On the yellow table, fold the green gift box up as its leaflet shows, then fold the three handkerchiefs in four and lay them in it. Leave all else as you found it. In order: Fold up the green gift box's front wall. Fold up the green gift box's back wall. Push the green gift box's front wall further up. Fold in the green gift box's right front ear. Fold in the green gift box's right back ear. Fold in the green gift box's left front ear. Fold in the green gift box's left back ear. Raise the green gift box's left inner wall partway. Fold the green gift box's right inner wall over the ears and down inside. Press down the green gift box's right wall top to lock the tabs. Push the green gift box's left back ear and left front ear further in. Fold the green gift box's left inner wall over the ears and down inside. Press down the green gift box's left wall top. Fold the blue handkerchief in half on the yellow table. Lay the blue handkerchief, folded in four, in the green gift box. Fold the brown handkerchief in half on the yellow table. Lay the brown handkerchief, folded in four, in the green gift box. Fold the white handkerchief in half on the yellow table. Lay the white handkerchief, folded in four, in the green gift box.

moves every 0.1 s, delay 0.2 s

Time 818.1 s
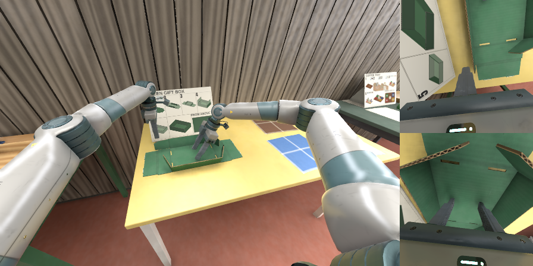C535 R494629382455589489524500403070e597553348 L440617400501600499524499403000e419555319 E483535

L502518493
hold
L501504498
hold
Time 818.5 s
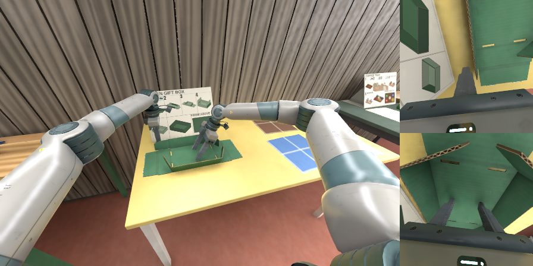C535 R494629382455589489524500403070e597553348 L441625399500600500524500403000e416558318 E483535

hold
hold
L501501491
L503501482
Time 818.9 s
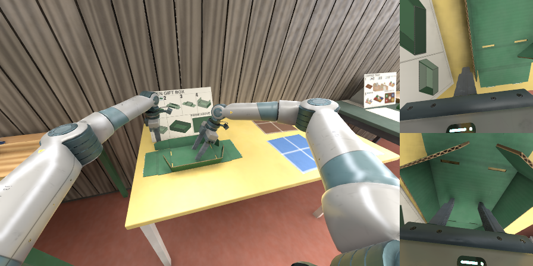C535 R494629382455589489524500403070e597553348 L442625399500600500524500403000e416559318 E483535

L504501475
L505501473
L507501474
Re496506502 L511501476e483501494
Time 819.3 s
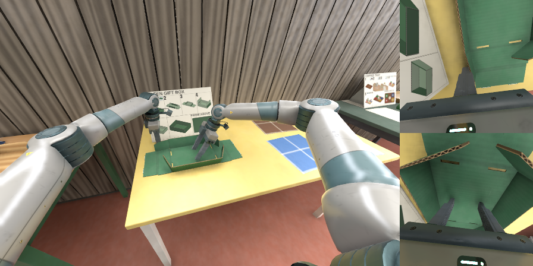C535 R494629382455589489524500403070e597553348 L443626393500600501524501403000e407560315 E483535

L516500479e490499496
L521500482
L525500486
L529500489
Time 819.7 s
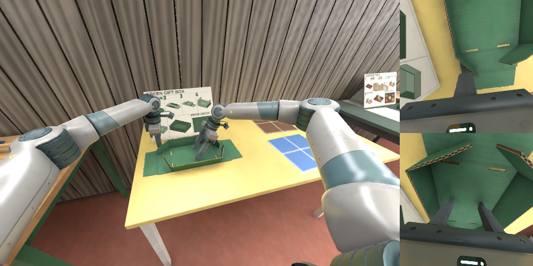C535 R494628382455589489524500403070e597552348 L448625386500600501524501403000e403558314 E483535

L529500493
L528500497
L524500500
L521500503
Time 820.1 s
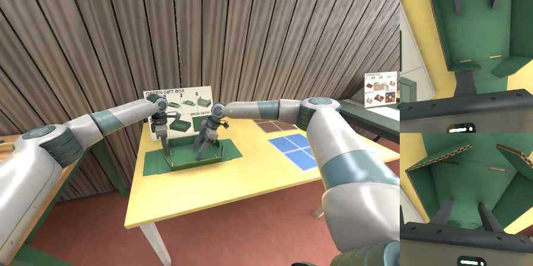C535 R494628382455589489524500403070e597552348 L457624383500600500524500403000e406558315 E483535

L518499505
L515499507
L510499505
hold
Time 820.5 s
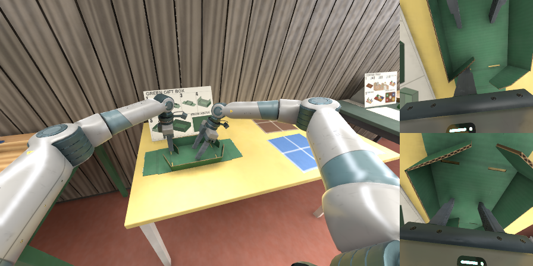C535 R494628382455589489524500403070e597552348 L463624385500600500524500403000e412559317 E483535

hold
hold
L500500500
hold
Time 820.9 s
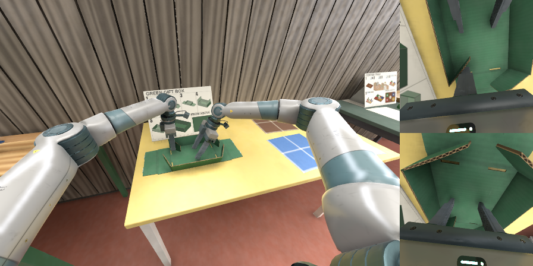C535 R494628382455589489524500403070e597552348 L464624386500600500524500403000e414558317 E483535

L497500499
L490500497
L484500495
L478500493
L475499492500498499500
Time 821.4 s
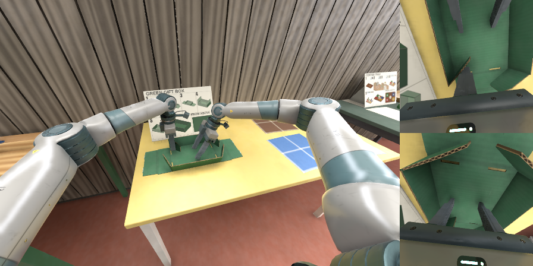C535 R494628382455589489524500403070e597552348 L463624385500600500524500403000e411559317 E483535

L473497490500496499500e473496491
Re497506502 L471495489500493499500e472496490
L469493488500490500500
L470493487500486500500
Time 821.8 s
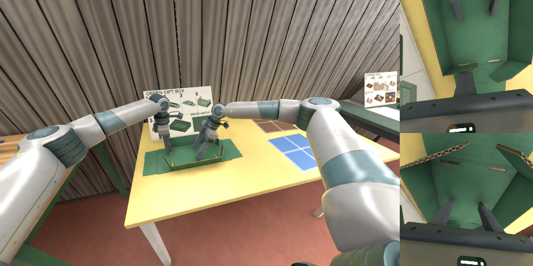C535 R494628382455589489524500403070e597552348 L455624383501600500526500404000e403558314 E483535

L473495488500484500500
R500512499 L478496489500481500510
L483498490499479500509
L487499491499477500500
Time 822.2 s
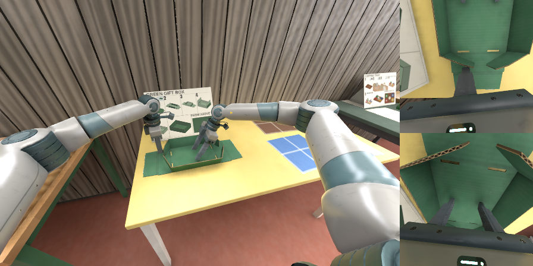C535 R494629382455589489524500403070e597554348 L446623379501600501541501409000e394559310 E483535

L488500491499476500504
L490500492500476500509e490499495
Re495502502 L491500492500475500500
L492499492500475500505
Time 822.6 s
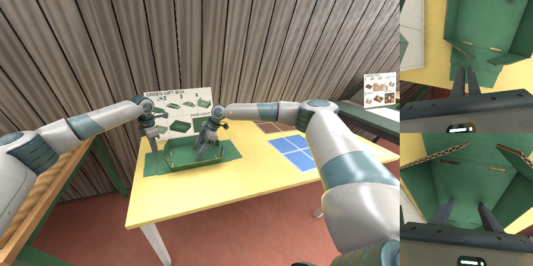C535 R494629382455589489524500403070e597554348 L442623376500600501562500422017e390559308 E483535

L494499492500475500500
L494499492500475500506
L494500492499475499500
L494500492499476499508
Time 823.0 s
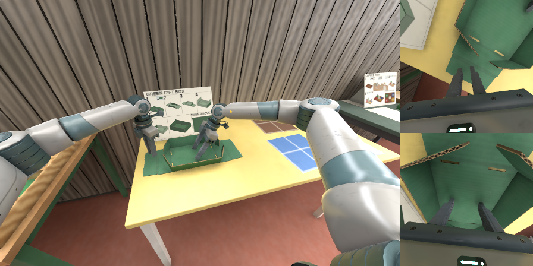C535 R494628382455589489524500403070e597552348 L440622374500600501582501442028e387558306 E483535

L495501491499476498500
L495502491500477498506
L495504491500477498500
L495505492500478498507e491504494
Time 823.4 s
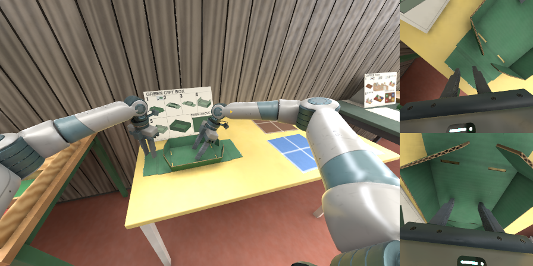C535 R494628382455589489524500403070e597552348 L438622371501600501594499467042e383559304 E483535

L496505493500478498500e492501495
L497505494500479498506e493504495
L498506495500480498500e494504496
L498507497499482498504
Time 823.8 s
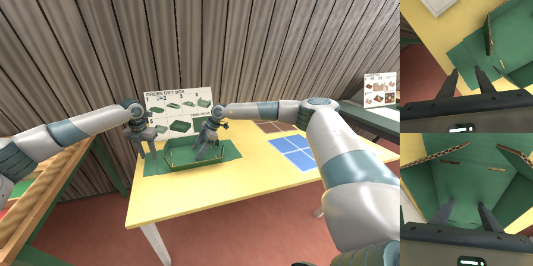C535 R494629382455589489524500403070e597553348 L436624368503600501600497491055e380560302 E483535

L499508498499483498500
L499509500500484498500
L500511500500485498500
L500511501500489499500
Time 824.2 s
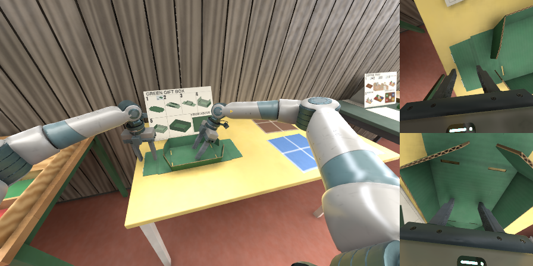C535 R494628382455589489524500403070e597552348 L436625367505600501599495512059e379561301 E483535

hold
L500504500
L500502500500499500500
hold
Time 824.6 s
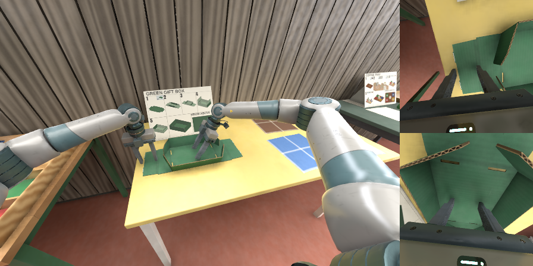C535 R494628382455589489524500403070e597552348 L436628368505600502597494523059e379563301 E483535

hold
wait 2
L500501500
L500502500
L500503500
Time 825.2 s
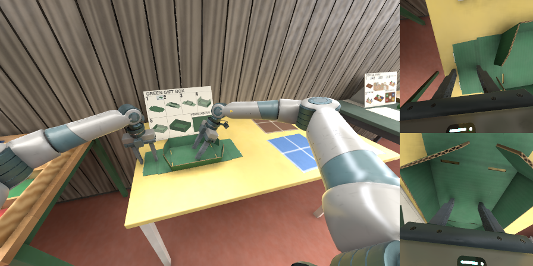C535 R494628382455589489524500403070e597552348 L436628368505600502597494524059e379563301 E483535

L500503500
hold
L500502500
L500502500
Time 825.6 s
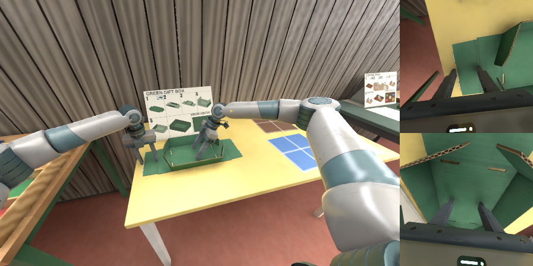C535 R494628382455589489524500403070e597552348 L436629368505600502597494524059e379563301 E483535

hold
L500500500
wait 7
L502500500
L504500501
L505500501500500499500
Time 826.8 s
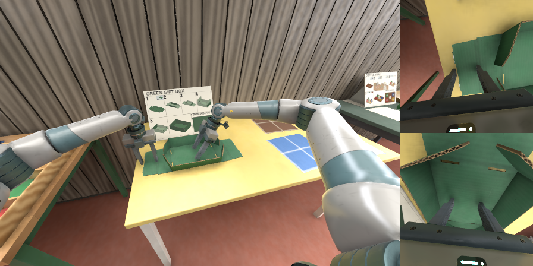C535 R494628382455589489524500403070e597552348 L436629368505600502597494524059e379563301 E483535

L505500501
L505500501
L505500501
L505500501500500498500
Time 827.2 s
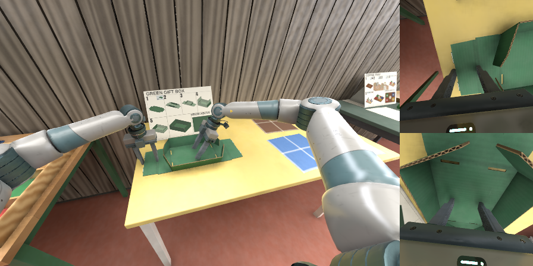C535 R494628382456589489524500403070e597552348 L437629368506600502597494524060e380564301 E483535

hold
hold
L504498501
L505496501501501497500
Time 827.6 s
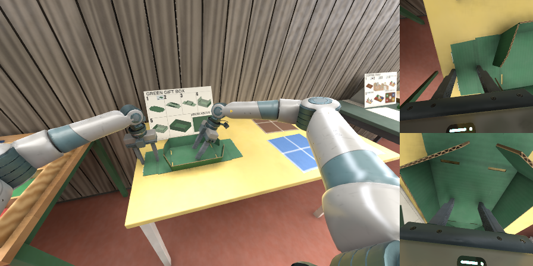C535 R494628382456589489524500403070e597552348 L438629368506600502597494525060e380564301 E483535

L505493501
L505491501
L506490501501500497500
L506489501501500497500
L506488501
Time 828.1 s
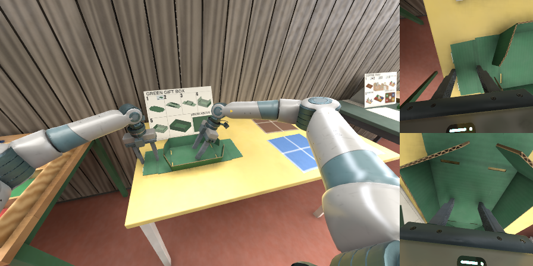C535 R494628382456589489524500403070e597552348 L438627368507600502597493524061e379563301 E483535

L506488501501500497500
L506488501501501497500
L506488501501501496500
L507488502
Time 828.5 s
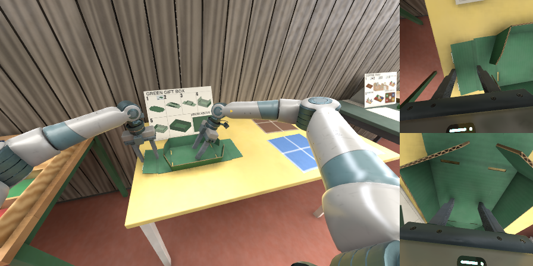C535 R494628382456589489524500403070e597552348 L438624368509600503597491525060e379561301 E483535

L507489502501500497500
L506491502
hold
hold
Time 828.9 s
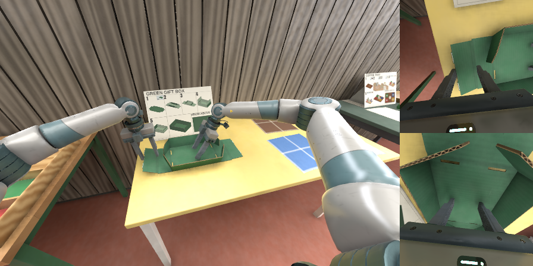C535 R494628382456589489524500403070e597552348 L439620368511599503596489524060e379560301 E483535

hold
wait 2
L504500501
hold
L505500501
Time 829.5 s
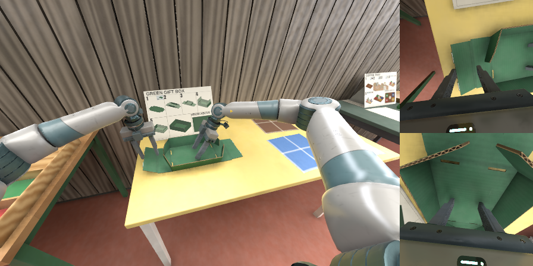C535 R494628382456589489524500403070e597552348 L439619369511599503596489524060e379560301 E483535

hold
L505499501501501498500
L506497501501501495500
L508494502502501493500
L509491502502501491500
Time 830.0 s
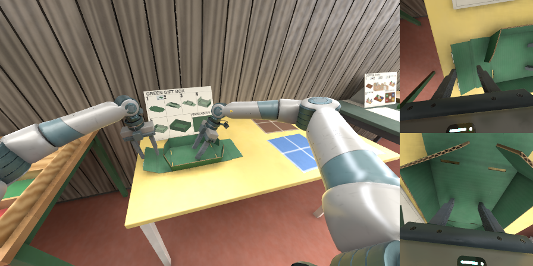C535 R494628382456589489524500403070e597552348 L440619369512599503596488524060e379560301 E483535

L511489502502500490500
L512488503503500489500
L511490503503500490500
L509493502
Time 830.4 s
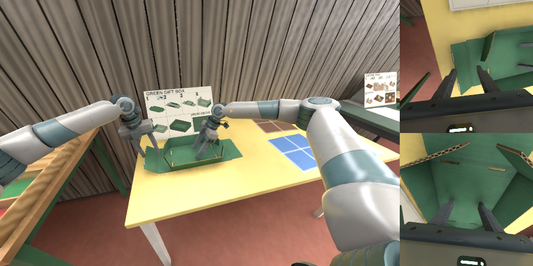C535 R494628382456589489524500403070e597552348 L442615369520598505595479524060e377561299 E483535

hold
hold
hold
hold
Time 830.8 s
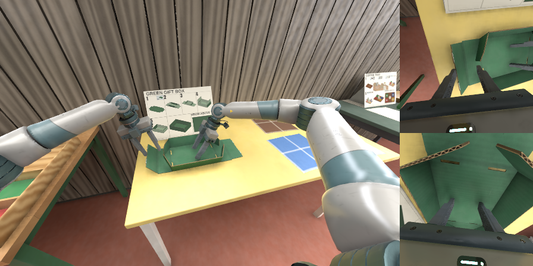C535 R494628382456589489524500403070e597552348 L443614369525597507594474523060e375562298 E483535

L499504499501501496500
L494507498502501493500
L490513497502500491500
L488517497502500490500
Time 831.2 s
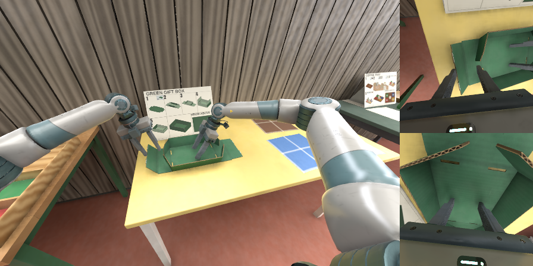C535 R494628382455589489524500403070e597552348 L442614369528596507593471523059e374563297 E483535

L489519497502500490500
L490519497502500490500
L493517498503500490500
L495516499502500490500
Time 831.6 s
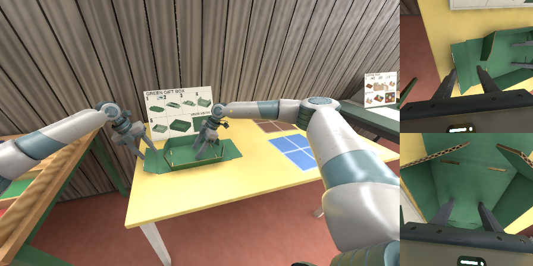C535 R494628382456589489524500403070e597552348 L438620368537592510590462522059e368570291 E483535

L498512499502500492500
L501508500501500494500
hold
hold
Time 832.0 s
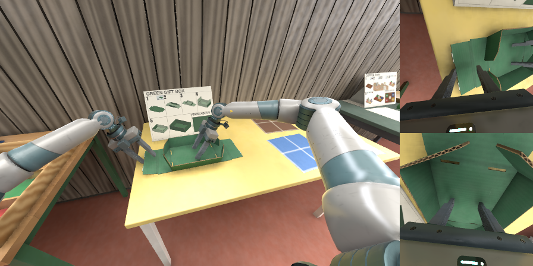C535 R494628382456589489524500403070e597552348 L437624368545588512586453521059e365575287 E483535

hold
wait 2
L502501500
L501501500
L500501500
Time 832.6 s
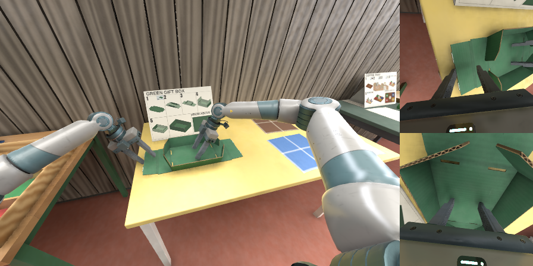C535 R494628382456589489524500403070e597552348 L437624368546588512586453521060e365576287 E483535

hold
hold
L499500500
L498500499
hold
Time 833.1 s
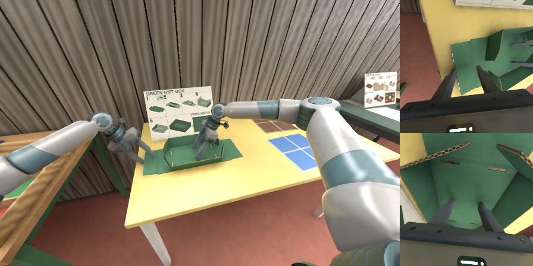C535 R494628382456589489524500403070e597552348 L436624368546588512585452521059e364576286 E483535

L497500499
hold
hold
hold
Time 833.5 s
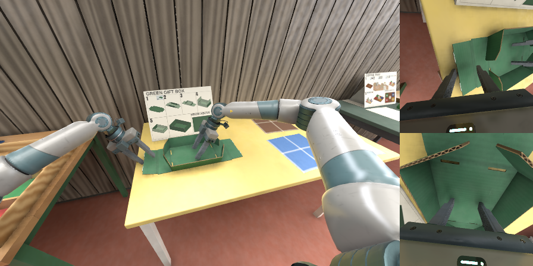C535 R494628382455589489524500403070e597552348 L436624367546588512585452521059e364576286 E483535

hold
L503499501
L506499501
L508496502
L507492501500500499500e503494505
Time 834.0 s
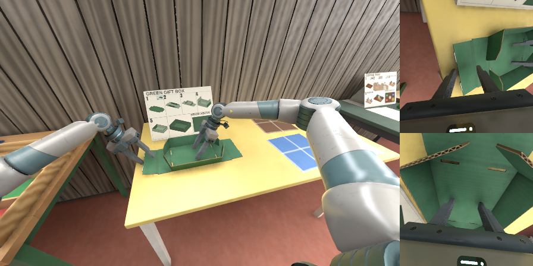C535 R494628382456589489524500403070e597552348 L436624368547588512585452521059e364576286 E483535

L506486501500500498500
L507482501501500497500
L508478502
L510475502
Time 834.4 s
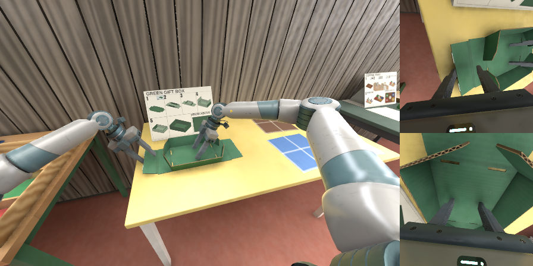C535 R494628382456589489524500403070e597552348 L438621368547587512585451521059e365574287 E483535

L513472503
L516472504
L520475505500500501500
L522477506499500502500
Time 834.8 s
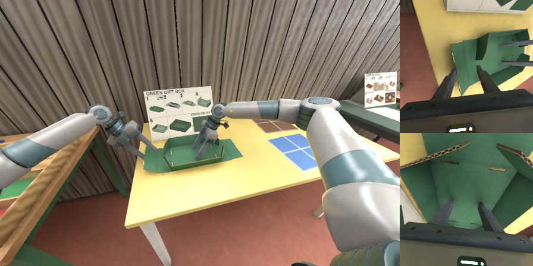C535 R494628382456589489524500403070e597552348 L441614369549587512584450521059e366570289 E483535

L525481506499500503500
L526484506499501504500
L525488506499501504500
L521492505499500504500
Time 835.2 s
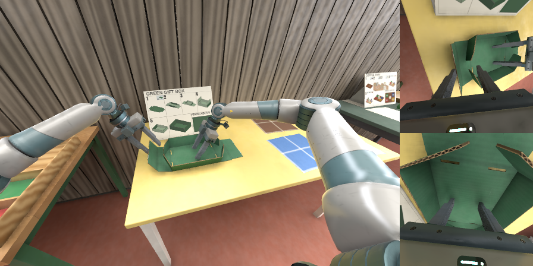C535 R494628382456589489524500403070e597552348 L448606370546588512585452521059e371565295 E483535

L515496504
L508499502500500501500
hold
hold
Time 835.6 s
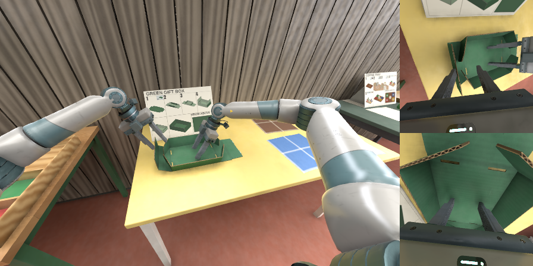C535 R494628382455589489524500403070e597552348 L454604372542590511587456522059e376563299 E483535

hold
L505498501
L510495503e507494506
L517492505
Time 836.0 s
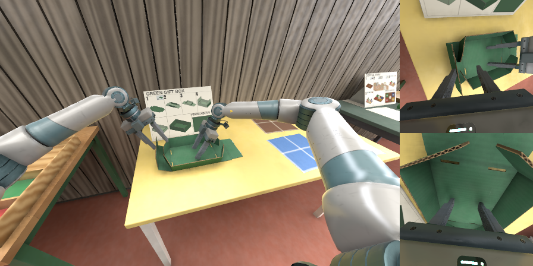C535 R494628382456589489524500403070e597552348 L454603372542590511587456521059e376563299 E483535

L521491506499500501500
L525492506499500502500
L526494507499500503500
L528497507500500503500
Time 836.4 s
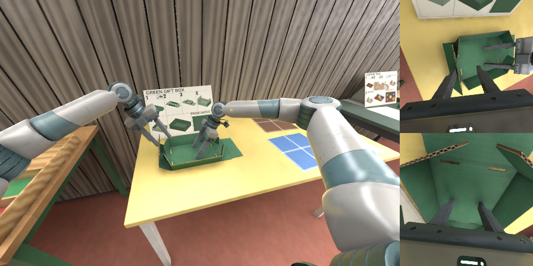C535 R494626382455589489524500403070e597551348 L460599374542590510588457522059e381558302 E483535

L528499507500500503500
L527501507
L526502507500500502500
L524504506499500502500
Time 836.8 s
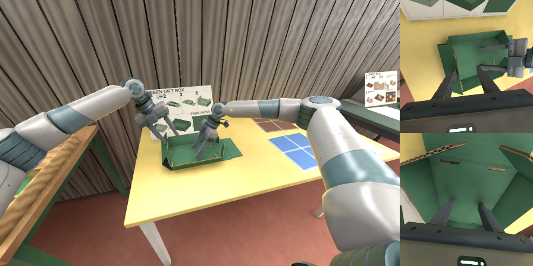C535 R494626382455589489524500403070e597551348 L469599376538592509589461522059e389556307 E483535

L521505505499500503500
L514505503
hold
L502502500
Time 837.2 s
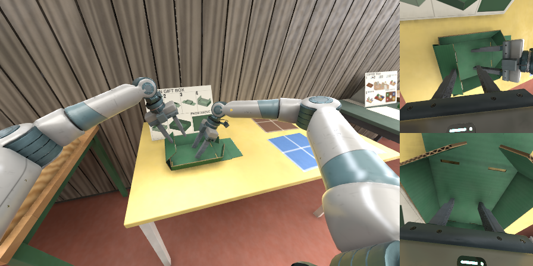C535 R494626382455589489524500403070e597551348 L476600377535593509590464522059e396555311 E483535

hold
L500501500
hold
L502502500500500500500
L505504501500500501500
L508506502
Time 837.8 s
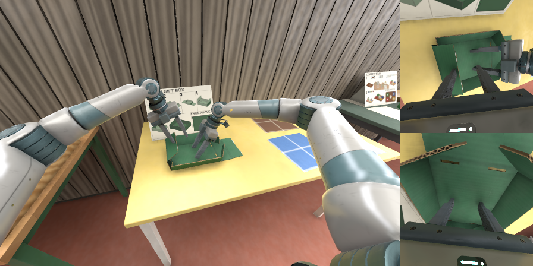C535 R494626382455589489524500403070e597551348 L477600378535593509591464522059e397555311 E483535

L510507502499500501500
L509507502
hold
hold
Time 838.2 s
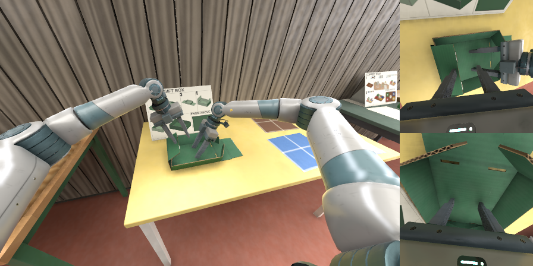C535 R494626382455589489524500403070e597551348 L480601378534594508591465522059e400555313 E483535

hold
hold
L490498497500500501500
L479494494500500502500
L468492492499499503500
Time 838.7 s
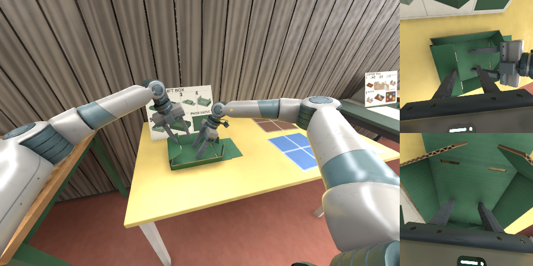C535 R494626382455589489524500403070e597551348 L480602379534594508591465522059e400555313 E483535

L461493490499499504500
L457498489498500505500
L455502489498500506500
L457507489498500506500e478497488
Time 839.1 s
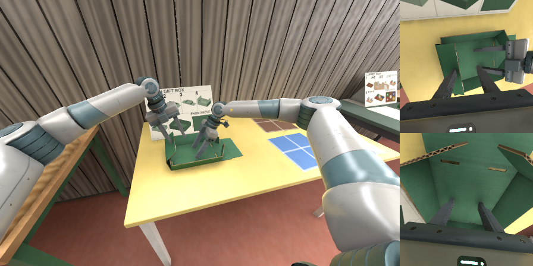C535 R494626382455589489524500403070e597551348 L471600376530595508592469523059e393553310 E483535

L459510490498500506500e478498487
L462510491498500506500
L466509491498500506500
L477507494
